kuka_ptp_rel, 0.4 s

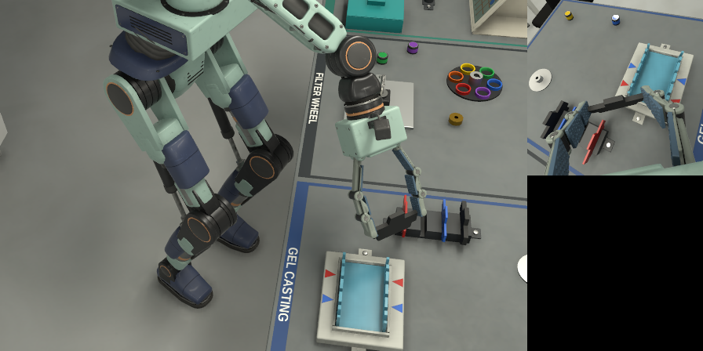R joints 58 53 54 103 77 -36 84, 648 -244 911, 54 -28 -79, -46 -89 0, 87. Torso joints 353. Base. Camera 914 -1009 1850, -39 56 -73, 82 57 0

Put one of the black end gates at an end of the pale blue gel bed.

PTP_REL {A1 -4.01, A2 1.19, A3 -1.23, A4 -4.03, A5 2.50, A6 -11.08, A7 11.45}
GRIP(81.1)
